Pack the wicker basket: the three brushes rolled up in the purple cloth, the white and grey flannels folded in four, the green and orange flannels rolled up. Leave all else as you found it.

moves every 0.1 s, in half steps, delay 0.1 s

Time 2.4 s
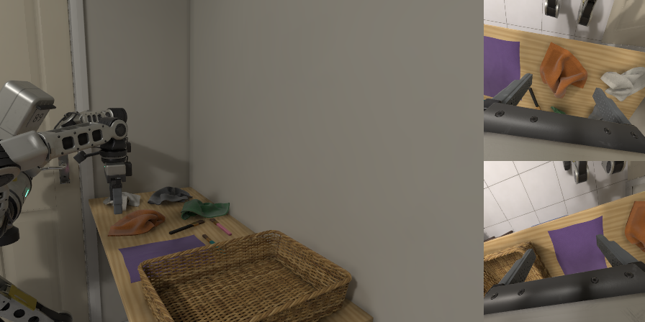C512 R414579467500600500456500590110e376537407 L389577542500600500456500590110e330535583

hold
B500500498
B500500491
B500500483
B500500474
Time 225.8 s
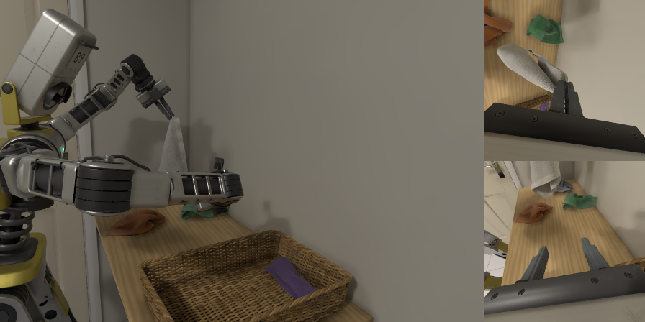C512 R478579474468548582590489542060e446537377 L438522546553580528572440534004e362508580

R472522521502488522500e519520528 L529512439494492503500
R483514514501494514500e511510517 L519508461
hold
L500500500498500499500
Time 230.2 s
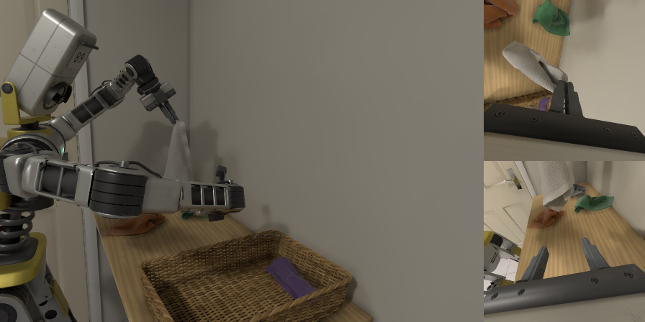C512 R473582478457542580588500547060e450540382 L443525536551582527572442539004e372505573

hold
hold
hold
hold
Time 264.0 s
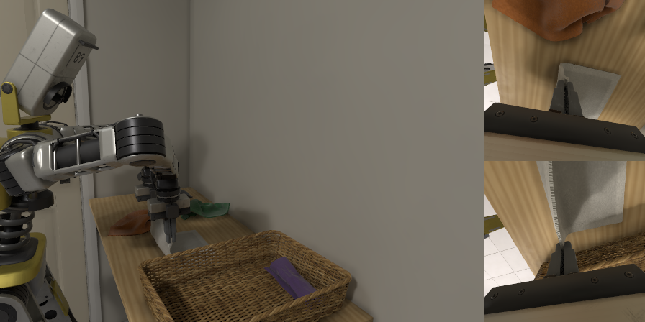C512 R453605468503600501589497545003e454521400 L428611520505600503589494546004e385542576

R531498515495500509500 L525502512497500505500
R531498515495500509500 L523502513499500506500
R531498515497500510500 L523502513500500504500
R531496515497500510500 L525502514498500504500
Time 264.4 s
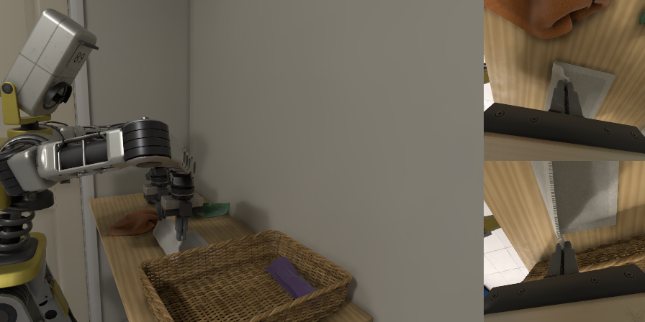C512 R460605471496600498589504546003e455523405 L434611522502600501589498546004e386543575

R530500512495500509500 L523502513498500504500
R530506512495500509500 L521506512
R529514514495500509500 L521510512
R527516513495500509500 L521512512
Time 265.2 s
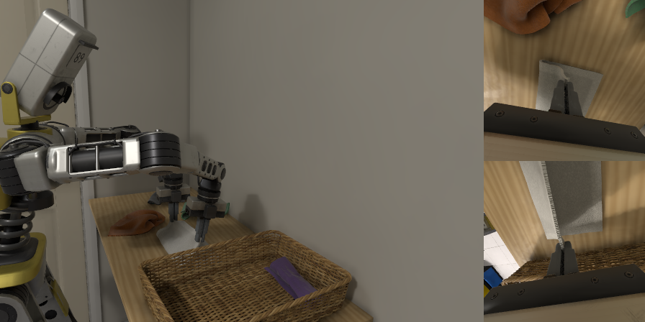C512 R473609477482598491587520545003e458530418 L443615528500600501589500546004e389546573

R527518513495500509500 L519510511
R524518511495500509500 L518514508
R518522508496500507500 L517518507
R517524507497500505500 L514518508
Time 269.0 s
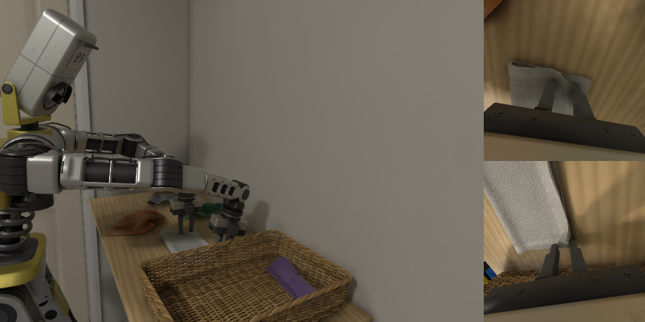C512 R487625484477596488586526544020e456548439 L453628533500600500589500546034e393553567

R504500502503500495500 L505500503
R509500505505500491500 L504498502
R516502509507500488503 L502496501
R518502508507500488500 L502494501
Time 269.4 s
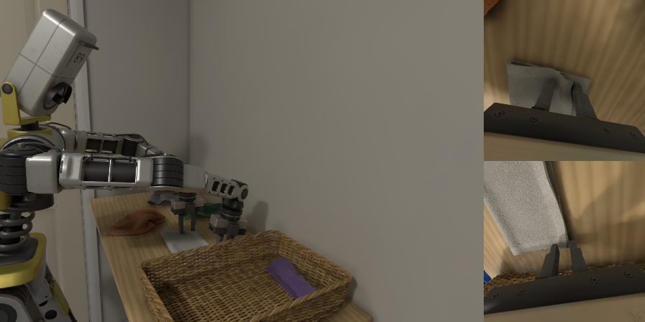C512 R489626485482598490587521545022e456547438 L454627533500600500589500545034e393553567

R517502507507500488500 L502494501500500500503
R517502507508500486500 L502494501
R514498508508502486507e504482489 L502490501
R508482507504508489500 L502474505
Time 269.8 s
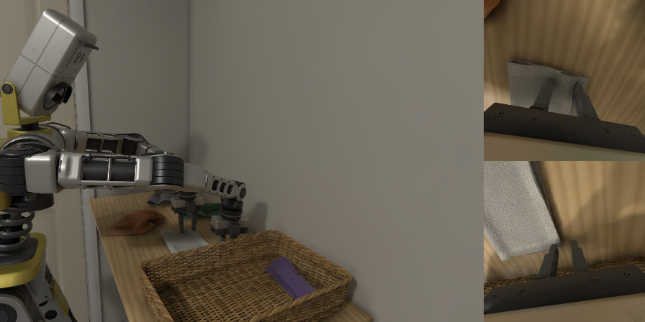C512 R492626487492600496589509545030e457546435 L454626533500600500589500545037e393552567

R499466506502514492500 L500458509
R494458503503516495500 L498452512
R494458503503516495500 L499452511
R493458505503516495500 L500452509
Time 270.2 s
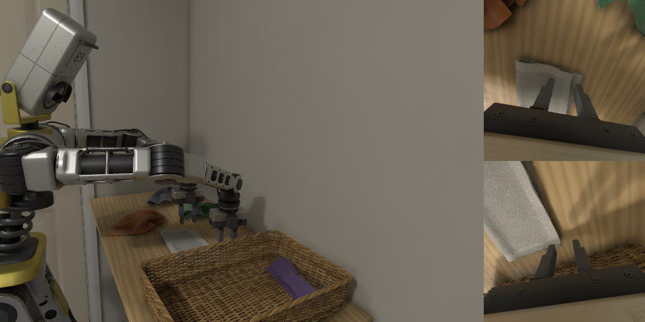C512 R492619488498600499593503536030e458539432 L454617535500600500589500545037e392548569

R494462503502514496500 L499456511
R496478503501508498500 L499474506
R499494502
R500500500
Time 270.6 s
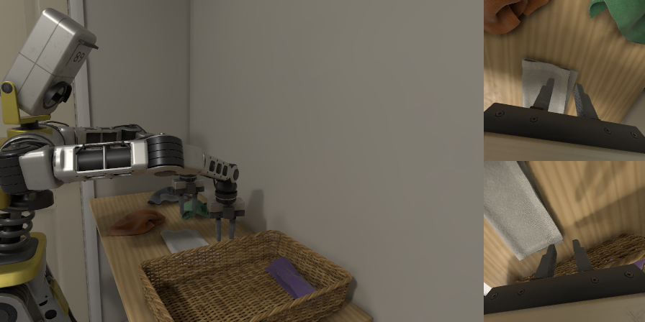C512 R491613488500600500596500529030e458534429 L454610537500600500589500545037e391545570

hold
R498500499500504500512 L496500503
R494500499500516500500 L490494510501498498500
R487502499500528500500 L483486518
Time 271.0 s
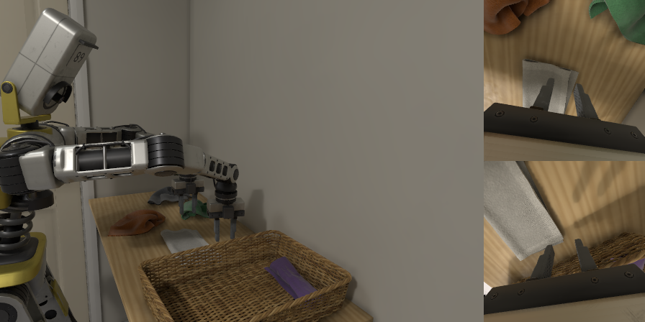C512 R491613488500600500597500526042e458533429 L454610537500600500589500545037e391545571

R483502498500534500500 L482482520502498496500e479482522
R481502497500534500500 L479482521
R483502498500534500500 L480482519501500498500
R485500498500534500500e498486499 L480484519499500497500
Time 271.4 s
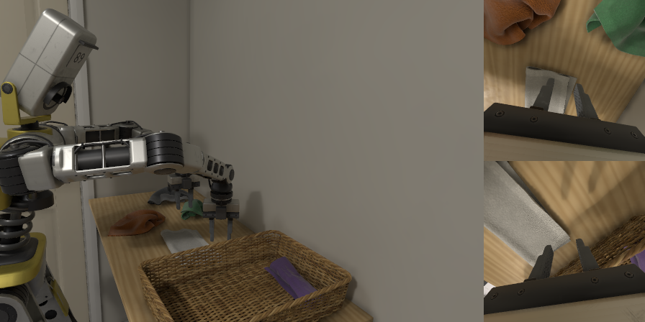C512 R487613488500600500600500501042e458532427 L449606542502600501589498546037e386542575

R483500498500534500500e497482501 L481484522502498496500
R482502499500534500500e498488499 L479482521
R482502499500534500500 L479482521501500498500
R483502498500534500500 L479484521501500498500
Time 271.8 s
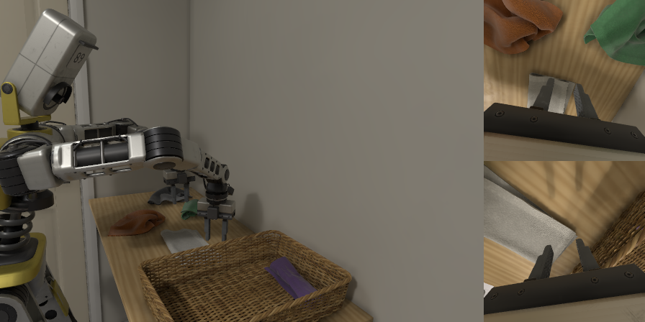C512 R484613488500600500597500475042e457529427 L445602546504600502588495547037e381540579

R483502498500534500500 L479484521501498498500
R485500498500534500500 L481484522502498496500
R485500498500534500500e501502494 L482484520
R483502498500534500500e501504489 L480484519501500498500
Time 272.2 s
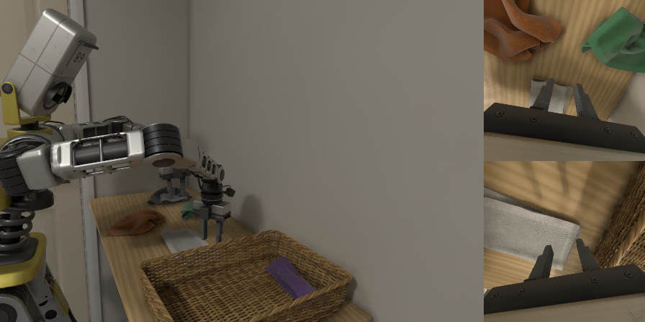C512 R480613487500600500587500451042e457527426 L441599551507600503588493548037e375538583

R483504498502534501500e502504492 L479482521501500498500
R483502498502534501500 L478482524502498496500
R485510494500532500500 L464484537
R487520491500532500500 L450486553502500496500
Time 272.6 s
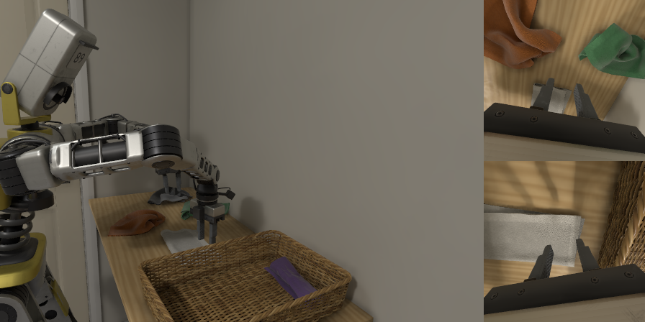C512 R476614486500600500572500431042e457528424 L436595556509600504587490548037e368537586

R488524489499530502500e503514490 L445486559502500496500e425494525
R486524488499530502500e505520487 L446486557502500496500e423494519
R489522487500530500500e503514490 L446486557502500496500
R490522490500528500500e501508494 L447486555502500496500
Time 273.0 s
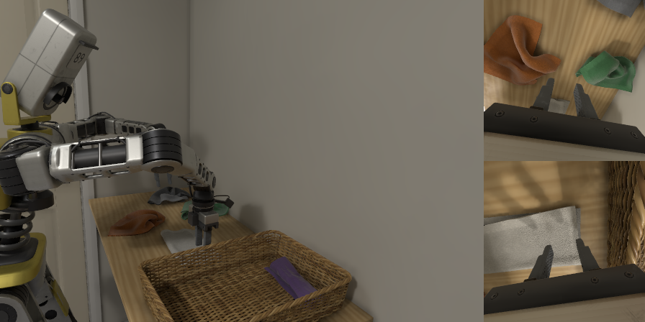C512 R474619484500600500554500416042e458530422 L424592568512599505587487548037e353536592

R494522494500516500500 L453492545
R497524496 L457498536
R501524498 L460500531
R500522500 L462500527
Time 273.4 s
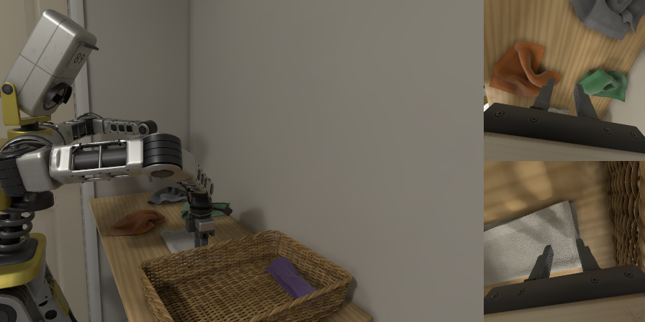C512 R473624482500600500545500411042e458532422 L414590577513599506587486548037e338537593

R500512500 L478500515
R500504500
hold
hold
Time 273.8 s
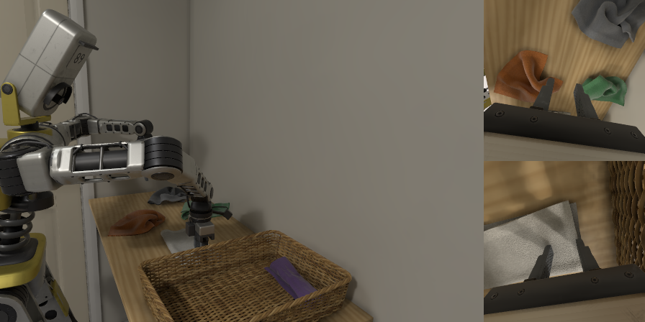C512 R473626483500600500545500411042e458534423 L410590580513599506587486548037e332538593

R499502502
R501508503
R500512504
R499512502
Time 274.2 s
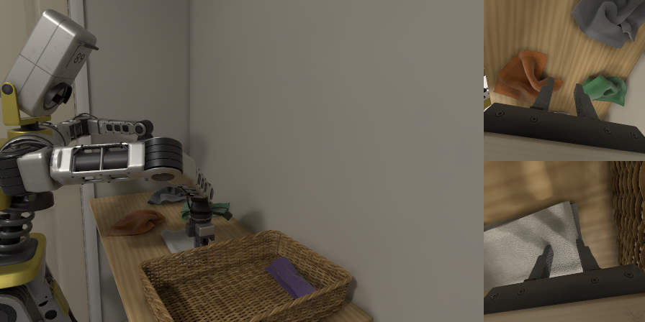C512 R473628483500600500545500411042e458534423 L410590580513599506587486548037e332538593

R500510500
R500510500
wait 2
R500508500500500500493
hold
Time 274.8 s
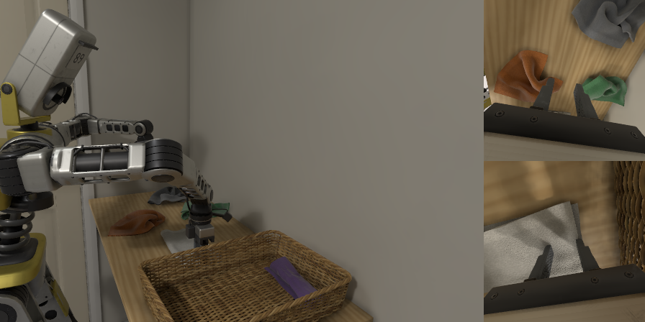C512 R473629483500600500545500411042e459535424 L410590580513599506587486548037e332538593

R499506502
hold
R500508500500500500496
hold
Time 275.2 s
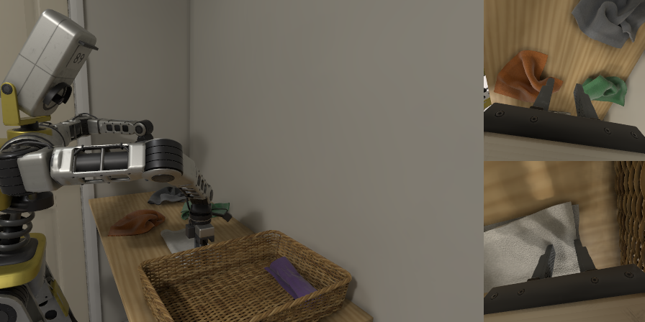C512 R472629483500600500545500411035e459535424 L410590580513599506587486548037e332538593

R500508500500500500494
hold
R498508499499500502494
hold
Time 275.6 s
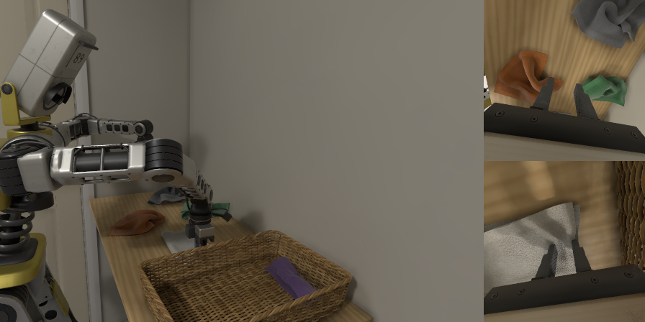C512 R472629484500600500545500411027e459535424 L410590580513599506587486548037e332538593

R497508501500500500495
hold
R498508499500500500494
R497508501
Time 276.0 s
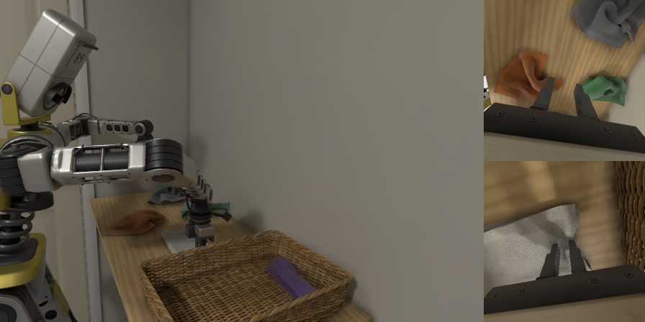C512 R472629484500600501545500411018e458535424 L410590580513599506587486548037e332538593

R499508502499500502496
hold
R497508501500500500497
hold
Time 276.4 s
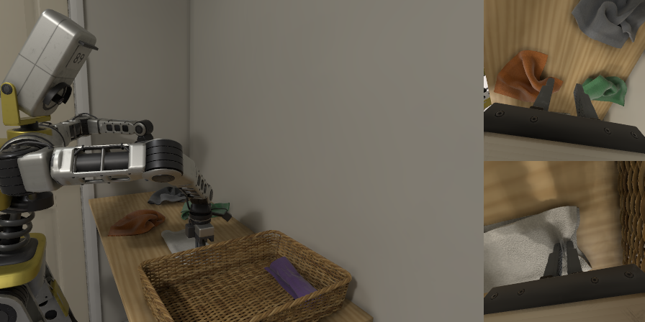C512 R472629484500600500545500411010e458535424 L410590580513599506587486548037e332538593

hold
hold
R498508504
hold
hold
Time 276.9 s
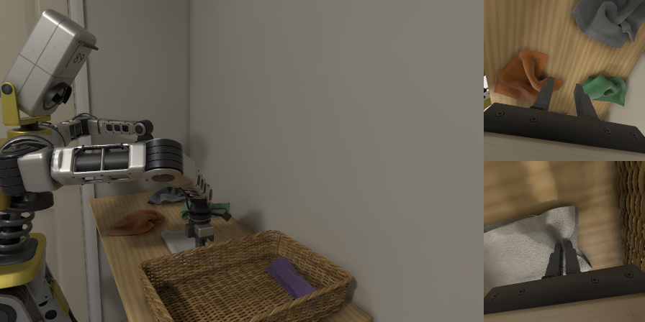C512 R472629485500600500545500411006e458535425 L410590580513599506587486548037e332538593

R497508501
hold
hold
hold
hold
hold
hold
hold
hold
R497510501
hold
R497508501
R497508501499500502500
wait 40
R500504500
R497506501
R497506501
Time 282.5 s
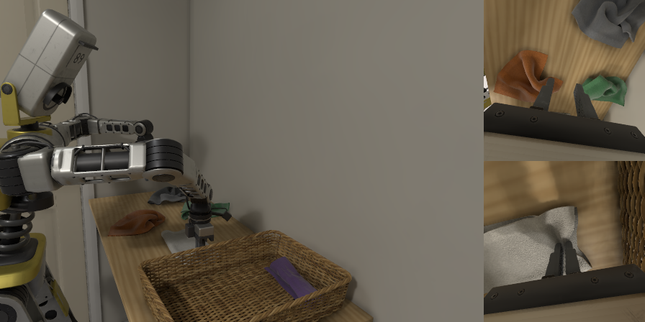C512 R472629485500600500545500411006e458535425 L410590580513599506587486548037e332538593

R497502501
R497492501
R498482504500500500490
R497474505
R497472505
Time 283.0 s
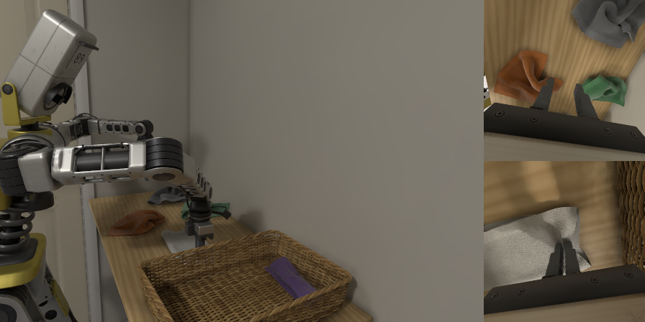C512 R472627485500600500545500411004e458534425 L410590580513599506587486548037e332538593

R499482502
hold
hold
hold
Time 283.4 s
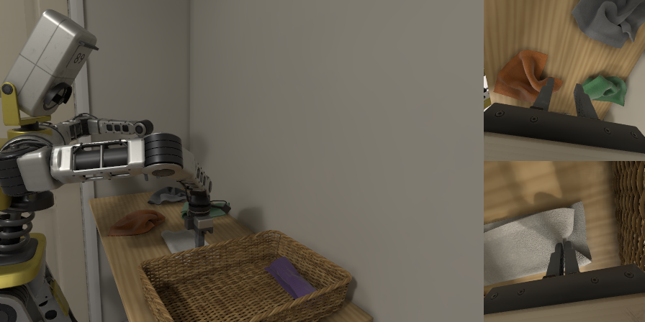C512 R471623485500600500545500411004e458532424 L410590580513599506587486548037e332538593

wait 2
R500502500
R501510498
R502518496
R502522496
R502520496500500500510
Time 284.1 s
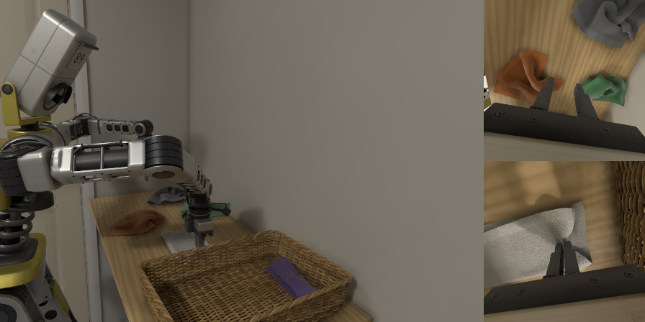C512 R472625485500600500545500411004e458533424 L410590580513599506587486548037e332538593

R501514498500500500505
R500506500500500500504
R500502500
R501502498500500500510
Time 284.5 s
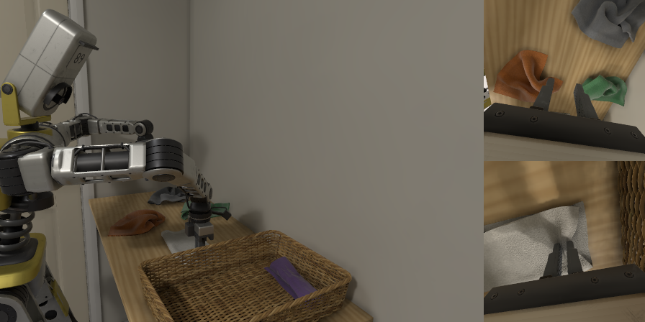C512 R472628485500600500545500411014e458535425 L410590580513599506587486548037e332538593

R502500496
R503500495500500500507
R503500495
R502500496500500500506
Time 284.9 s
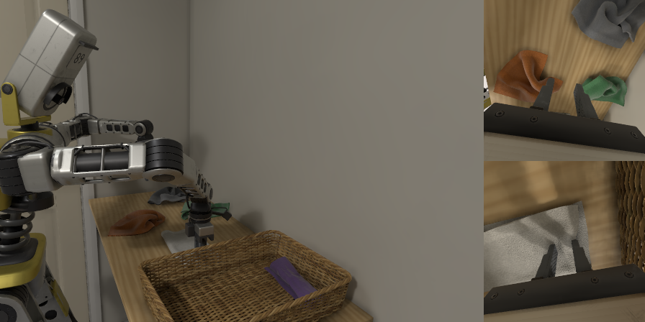C512 R472628484500600500545500411027e458535424 L410590580513599506587486548037e332538593

R502500496
R502500496500500500507
R502502496
R502502496500500500506
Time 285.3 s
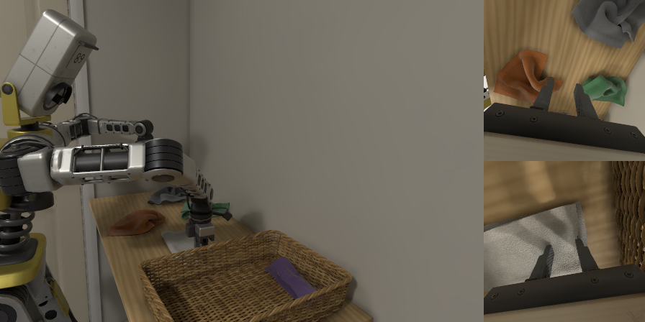C512 R473628483500600500545500411040e459535423 L410590580513599506587486548037e332538593

R502500496
R502500496500500500504
R502496496
R501492498
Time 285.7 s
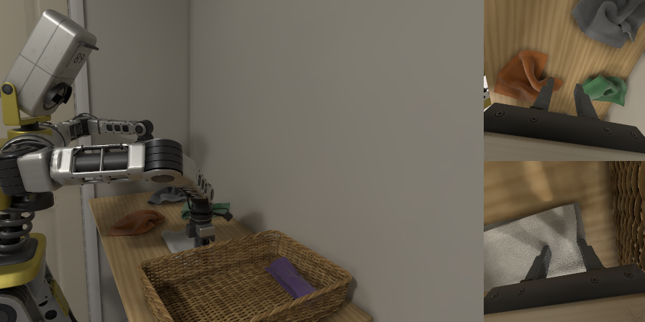C512 R473628482500600500545500411050e459535423 L410590580513599506587486548037e332538593

R501490498
R499488502
R492476514498500499500
R485466531496500498500
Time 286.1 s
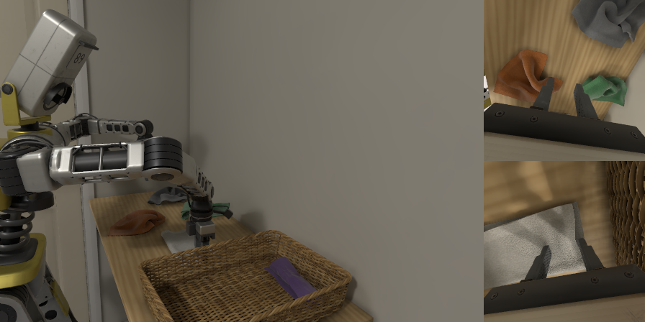C512 R473625482500600500545500411050e458534422 L410590580513599506587486548037e332538593

R481460538496500498500
R481460538496500498500
R481460538495500497500
R482464536
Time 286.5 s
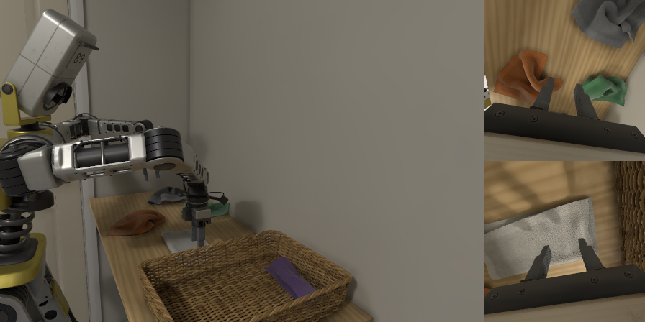C512 R469616490502600497545497411050e457529428 L410590580513599506587486548037e332538593

R489478524498500499500
hold
L500500500
hold
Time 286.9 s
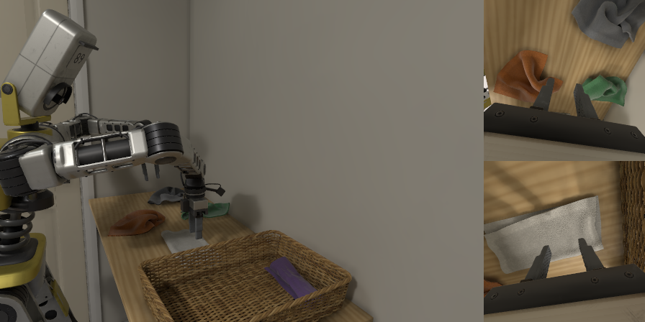C512 R467612495503600496545495411050e456527432 L410590580513599506587486548037e332538593

hold
hold
R487504527498502499500
R474508556496502500500
R466508570496502500500
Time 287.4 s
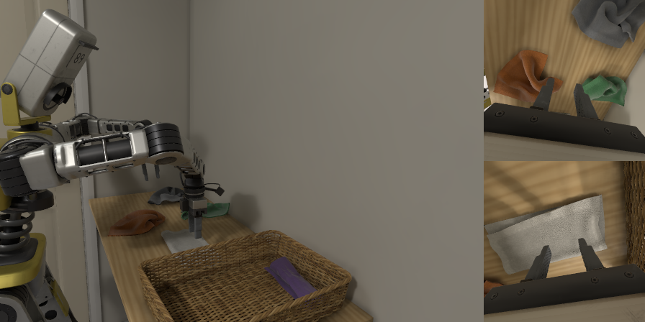C512 R465613498503600495544494410050e456528434 L410590580513599506587486548037e332538593

R467508568498502499500e477510570
R469508565496502498500
R468508567496502498500
R467508568498502499500
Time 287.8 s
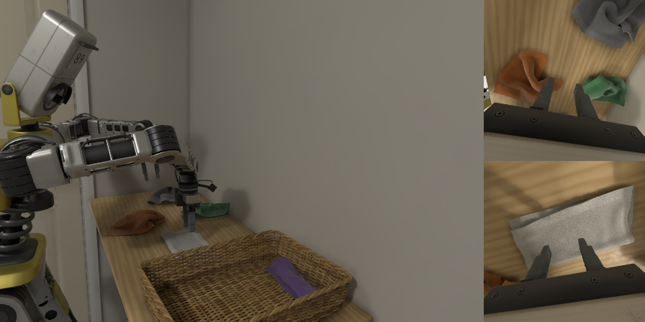C512 R458615513503600491543491410050e451531450 L410590580513599506587486548037e332538593

R469512565498502499500
R471530561496502498500
R474546552
R484542530499500497500e475546532 Le500498500
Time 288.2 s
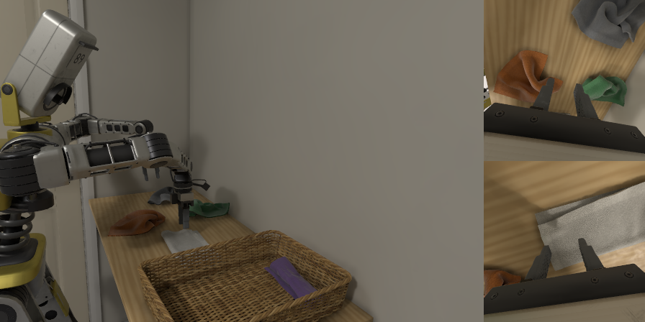C512 R451620527504599489541488410050e443537465 L410590580513599506587486548037e332538593

R497530510e493536508
R502524501e499524502
R501522498500500500500e497512501
R500514500
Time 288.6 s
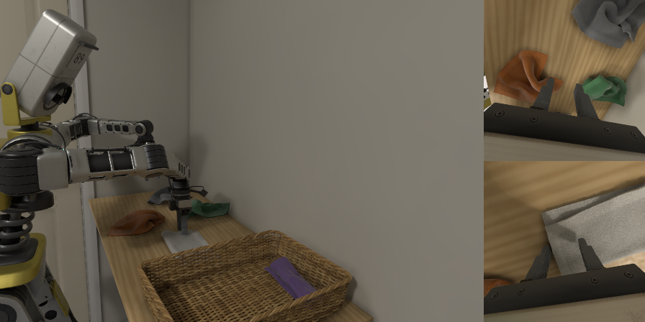C512 R450627529505599489541488410050e439546469 L410590580513599506587486548037e332538593

hold
hold
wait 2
R500504500
hold
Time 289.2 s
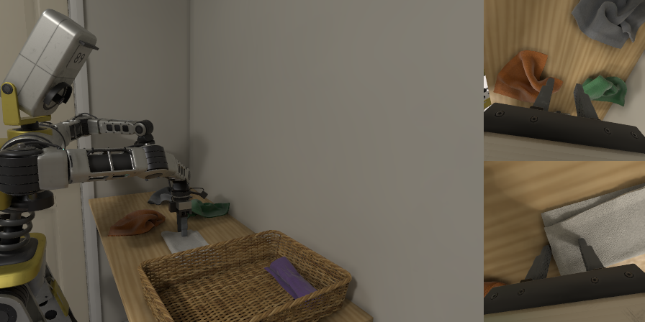C512 R450628529505599489541488410050e439546469 L410590580513599506587486548037e332538593

R500504500
R500504500
R501506498
hold
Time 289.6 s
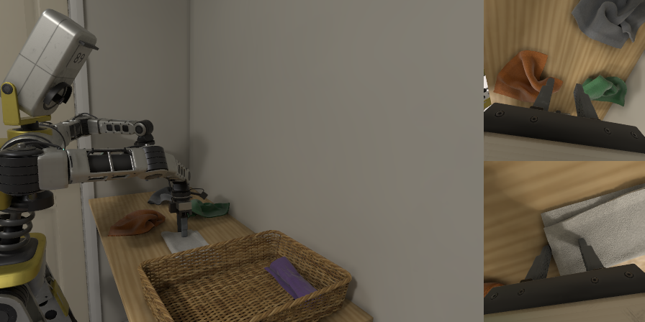C512 R450629529505599489541488410050e439547469 L410590580513599506587486548037e332538593

R500502500
R501504498500500500491
R502504496
R504504493498500499490
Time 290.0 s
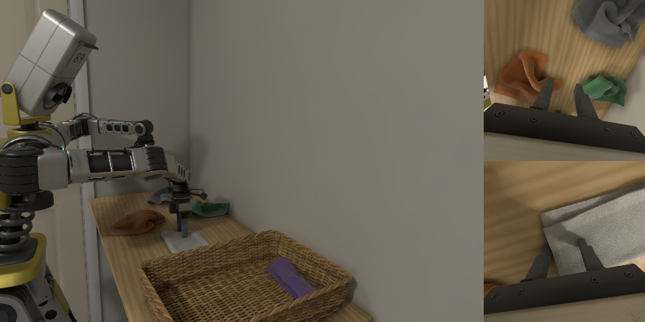C512 R450629529505599489541488410041e439547469 L410590580513599506587486548037e332538593

R504504493496500498496
R504504493495500497490
R503506490495500497500
R502504492495500497496
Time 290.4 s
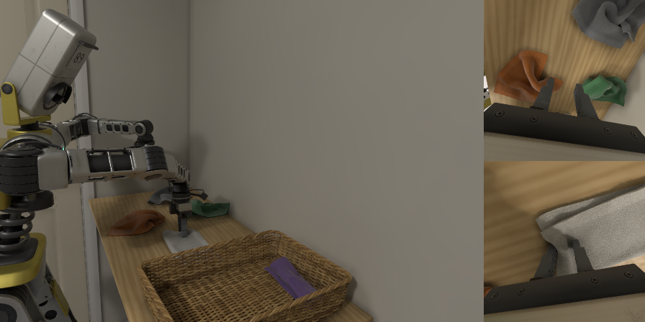C512 R451629528506599486541485410030e439547469 L410590580513599506587486548037e332538593

R503506490494500499500
R504506493494500499493
R506506489492500498500
R503506490493500496493
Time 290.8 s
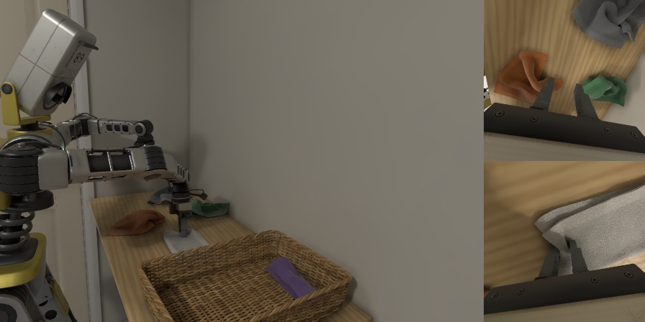C512 R451629527508598483541481411020e438547470 L410590580513599506587486548037e332538593

R504506489493500496500
R505504491490500497492
R505504491490500497500
R504506493495500497494
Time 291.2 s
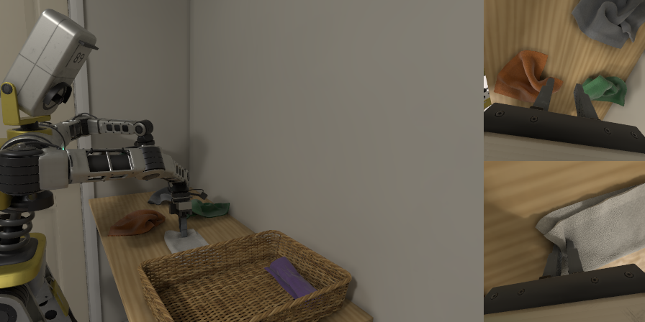C512 R452629526510597477541475412012e436548472 L410590580513599506587486548037e332538593

R503506495496500498494
R502506496498500499495
R501506498500500500495
R501506498500500500495
hold
